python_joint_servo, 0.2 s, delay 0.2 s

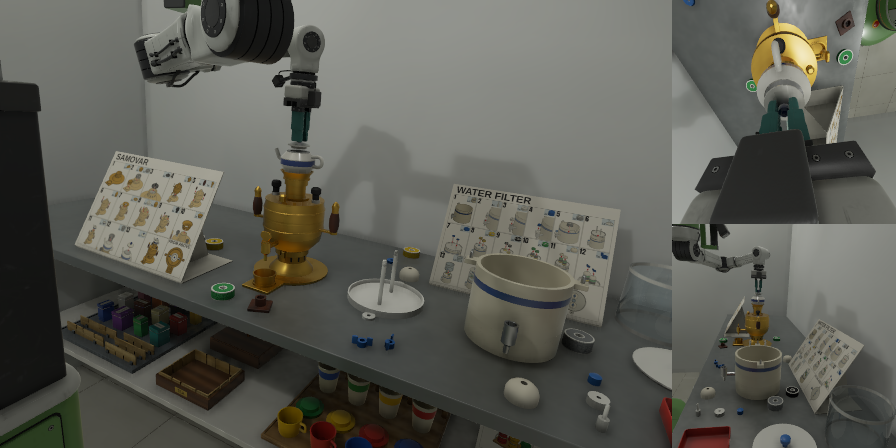R joints -74 81 79 110 -85 -104 55, 716 139 372, 0 1 -100, -100 -1 0, 15. Torso joints 512. Base. Camera -214 -447 469, 86 43 -28, 46 -88 9
arm.servo_j([-1.287, 1.418, 1.377, 1.918, -1.483, -1.810, 0.953])
arm.gripper.move(0.015)
torso.move(0.512)
base.move(0.000, 0.000, 0.000)

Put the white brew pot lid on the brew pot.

arm.servo_j([-1.293, 1.421, 1.405, 1.920, -1.477, -1.782, 0.955])
arm.gripper.move(0.000)
